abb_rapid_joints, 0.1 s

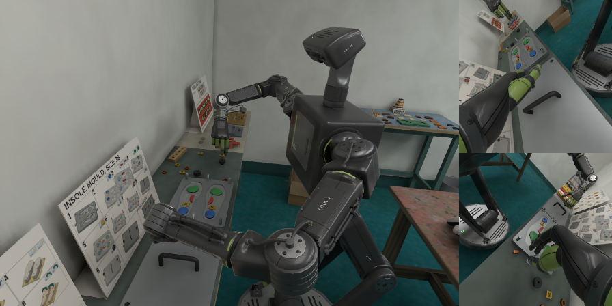R joints 36 93 -48 113 125 -68 -80, 312 -352 146, 0 0 -100, 2 100 0, 10, tips 15 34 125, 25 60 126, 6 58 125, -10 40 64, -21 39 58. L joints 69 48 -79 85 112 -70 -74, 464 182 83, 0 -1 -100, 21 98 -1, 0, tips 65 -95 79, 23 -80 105, 5 -84 111, -13 -78 106, -31 -68 91. Torso joints 433. Base. Camera 417 799 699, -10 -89 -44, -99 9 5
T_ROB_R: MoveAbsJ [35.9,93.5,-47.6,112.6,125.1,-67.6,-79.5], vmax, fine, tool0;
T_ROB_R: g_MoveTo 10.1;
T_ROB_R: Set_thumb [14.7,34.0,124.5];
T_ROB_R: Set_index [24.6,59.6,126.4];
T_ROB_R: Set_middle [6.3,58.5,125.1];
T_ROB_R: Set_ring [-9.7,40.1,64.2];
T_ROB_R: Set_little [-21.1,39.1,57.9];
T_ROB_L: MoveAbsJ [68.8,47.7,-78.8,84.9,112.1,-70.5,-74.0], vmax, fine, tool0;
T_ROB_L: g_MoveTo 0.0;
T_ROB_L: Set_thumb [64.5,-95.3,79.4];
T_ROB_L: Set_index [23.1,-80.5,104.8];
T_ROB_L: Set_middle [4.5,-83.9,111.2];
T_ROB_L: Set_ring [-13.4,-78.4,105.8];
T_ROB_L: Set_little [-31.5,-68.5,91.2];
Set_torso [433.5];
Set_base [0.0,0.0,0.0];

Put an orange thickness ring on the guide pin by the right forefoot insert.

T_ROB_R: MoveAbsJ [33.1,85.2,-49.5,109.7,118.6,-72.8,-90.2], vmax, fine, tool0;
T_ROB_R: g_MoveTo 35.2;
T_ROB_R: Set_thumb [14.7,21.5,124.2];
T_ROB_R: Set_index [23.6,72.6,125.4];
T_ROB_R: Set_middle [6.3,72.5,125.1];
T_ROB_R: Set_ring [-9.8,40.0,65.4];
T_ROB_R: Set_little [-21.1,39.1,59.9];
T_ROB_L: Set_thumb [65.1,-96.2,79.3];
T_ROB_L: Set_index [23.1,-79.9,104.5];
T_ROB_L: Set_middle [4.4,-84.6,110.6];
T_ROB_L: Set_ring [-13.4,-78.3,105.8];
T_ROB_L: Set_little [-31.5,-69.0,90.9];
Set_base [0.1,-0.1,0.0];
